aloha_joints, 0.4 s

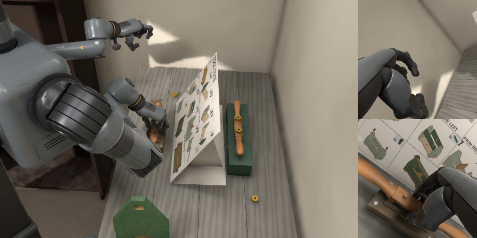R joints 29 7 -68 78 -3 -100 119, 485 14 59, 0 1 -100, 66 -75 -1, 22, tips 17 26 123, 25 64 125, 6 64 125, -14 43 56. L joints 11 47 -30 110 -3 -42 52, 637 235 267, 49 0 -87, -87 11 -48, 21, tips 17 -20 108, 26 -72 109, 6 -44 75, -13 -40 67. Torso joints 801. Base. Camera -188 -747 1063, 53 50 -69, 69 -72 0
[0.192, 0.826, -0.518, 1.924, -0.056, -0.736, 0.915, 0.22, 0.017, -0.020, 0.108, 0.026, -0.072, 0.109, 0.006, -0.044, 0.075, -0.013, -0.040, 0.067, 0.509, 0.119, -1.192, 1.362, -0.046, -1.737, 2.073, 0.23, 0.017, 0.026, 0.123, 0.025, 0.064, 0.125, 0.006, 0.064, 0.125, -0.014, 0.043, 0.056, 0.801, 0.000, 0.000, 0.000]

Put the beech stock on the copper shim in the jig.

[0.192, 0.826, -0.518, 1.924, -0.056, -0.736, 0.915, 0.22, 0.017, -0.020, 0.108, 0.026, -0.072, 0.109, 0.006, -0.044, 0.075, -0.013, -0.040, 0.068, 0.509, 0.119, -1.192, 1.360, -0.046, -1.735, 2.073, 0.24, 0.017, 0.025, 0.124, 0.025, 0.066, 0.125, 0.006, 0.065, 0.125, -0.013, 0.043, 0.056, 0.801, 0.000, 0.000, 0.000]
